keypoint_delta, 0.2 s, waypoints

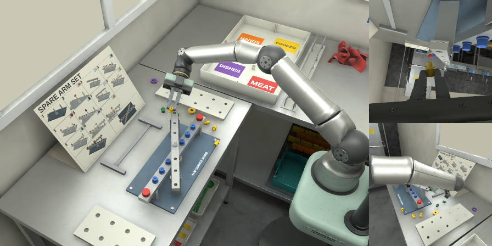R -45 941 965, -25 39 -88, 96 24 -16, 13. Camera 1089, 0 73 68, 100 0 0

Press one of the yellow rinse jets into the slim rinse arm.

R507516479516481488492468490
